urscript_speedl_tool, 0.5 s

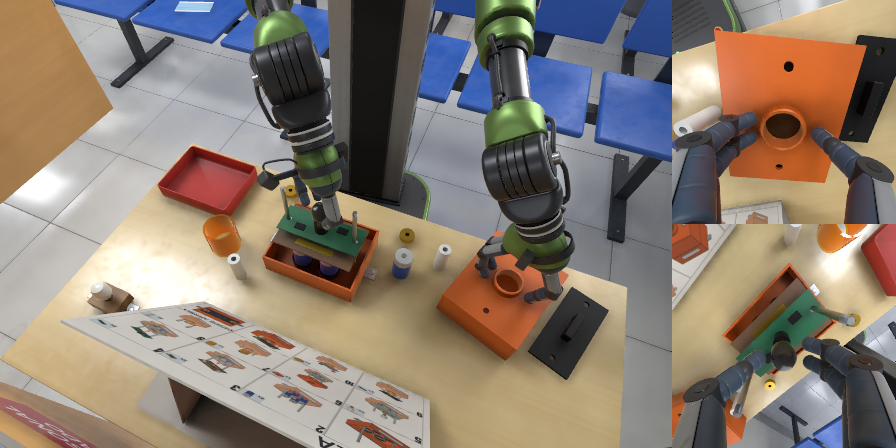R -38 541 404, -3 100 6, -47 -7 88, 40, tips 0 -29 145, 12 28 146, -12 28 147. L 276 619 309, -1 100 0, 73 1 -69, 59, tips 0 39 146, 12 -37 147, -12 -37 147. Base. Camera 693, -1 82 57, 100 2 0

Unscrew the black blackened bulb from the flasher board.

speedl(in_tool([0.000, -0.001, -0.001, 0.00, -0.01, 0.03]), a=5) # right
rq_move(177) # right
set_thumb([0.000, 0.003, 0.001]) # right
set_index([0.000, -0.003, 0.000]) # right
set_middle([0.000, -0.004, -0.001]) # right
speedl(in_tool([0.000, 0.000, 0.000, 0.00, 0.00, 0.00]), a=5) # left
rq_move(135) # left
set_thumb([0.000, 0.000, 0.000]) # left
set_index([0.000, 0.000, -0.002]) # left
set_middle([0.000, 0.000, -0.002]) # left
set_base([0.000, 0.000, 0.000])
